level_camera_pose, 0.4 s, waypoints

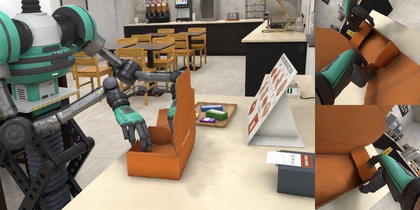R -77 421 975, 12 97 -19, 49 -23 -84, 74, tips 14 1 123, 21 96 125, 5 83 125, -10 40 66, -21 39 60. L 54 453 1122, 16 97 -16, 34 9 94, 0, tips 19 -36 106, 19 -50 107, 7 -45 62, -10 -43 56, -22 -42 50. Base. Camera 495, -2 28 96, 100 5 0
R481605494512597481549477416074t500500500i500500500m500500500r500500500l500500500 L514613530516597484534509594000t500500500i500500500m500500500r500500500l500500500 B500500500

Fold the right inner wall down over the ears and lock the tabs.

R482607494505600494553492416073t503500500m500499501r500500499 L513615531516598485534509594000t502480487i504517488r500501500
